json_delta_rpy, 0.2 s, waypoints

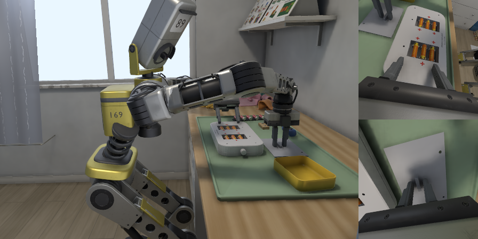R 516 -79 25, 0 0 -100, 100 -1 0, 24. L 366 112 63, 0 -76 -65, -100 0 0, 70. Base. Camera 136 -999 383, 1 96 -27, 100 -2 -2

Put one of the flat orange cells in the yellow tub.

{"right": {"position": {"x": 0.9, "y": 0.6, "z": 6.1}, "rotation": {"roll": 0.0, "pitch": 0.1, "yaw": 0.0}}, "left": {"position": {"x": -0.7, "y": 0.3, "z": -8.8}, "rotation": {"roll": 1.1, "pitch": -0.1, "yaw": -0.2}}, "base": {"forward": -0.2, "left": 0.0, "turn_left": 0.0}}
